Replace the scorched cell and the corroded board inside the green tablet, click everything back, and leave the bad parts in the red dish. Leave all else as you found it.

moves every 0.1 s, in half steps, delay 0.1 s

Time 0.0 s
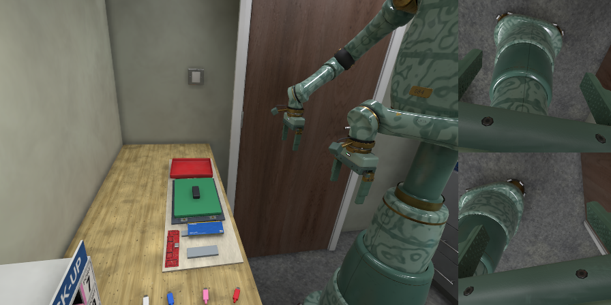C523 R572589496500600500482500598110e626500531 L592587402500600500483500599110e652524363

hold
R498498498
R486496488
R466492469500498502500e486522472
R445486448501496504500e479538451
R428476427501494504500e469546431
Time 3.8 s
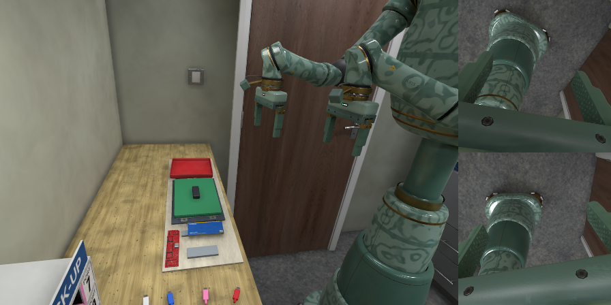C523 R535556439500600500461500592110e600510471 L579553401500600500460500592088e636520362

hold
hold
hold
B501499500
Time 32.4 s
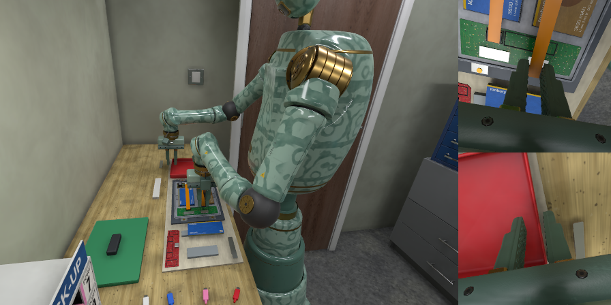C523 R448623497499600500402499480021e511567534 L485622420499600500598501520015e524575359

R617498420 L460500385e515468423
R617498422 L460502385e518464427
R617500422 L458504383e516462433
R613502424 L460508385e516464441
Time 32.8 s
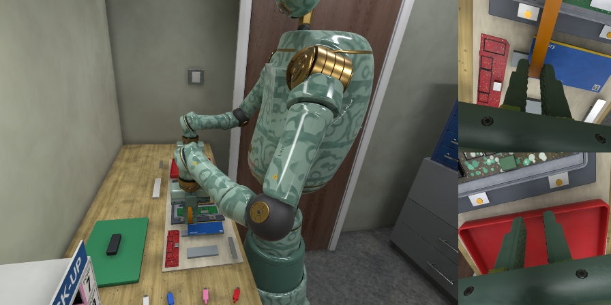C523 R469622483499600500402499480021e520572535 L478622399499600500598501520015e526570347

R594504437 L460512385e514466449
R568504454 L460514387e513468458
R537502475 L458516385e509470466
R514502492 L462516389e505476474
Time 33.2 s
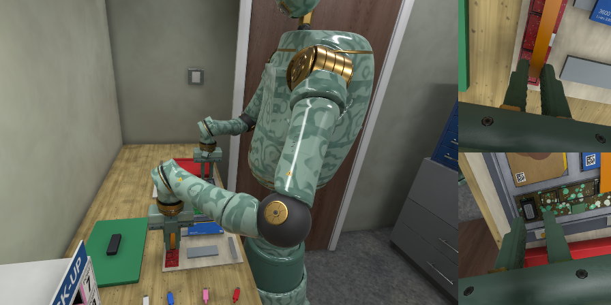C523 R486623472499600500402499480021e528577531 L469625376500600500598500520015e529563336

L469516407
L478516435
L489510464
hold
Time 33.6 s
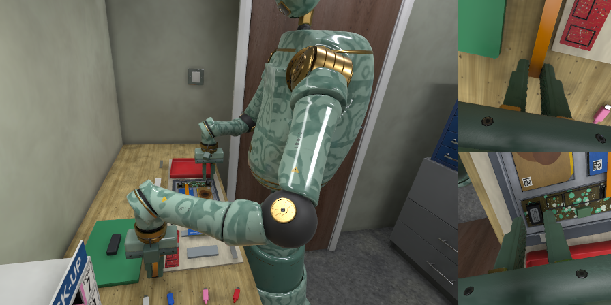C523 R487623471500600500402500480021e528578531 L463629358499600500598501520015e530559332

L500500500
hold
R500502500 L500502502
R500516500 L500516502
